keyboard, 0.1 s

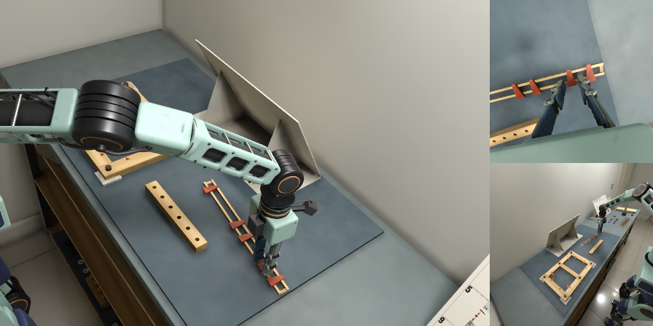R 138 933 684, 0 100 0, 50 0 -87, 31. Base. Camera 974, 7 68 73, 99 -10 0

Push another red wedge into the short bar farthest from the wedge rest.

-
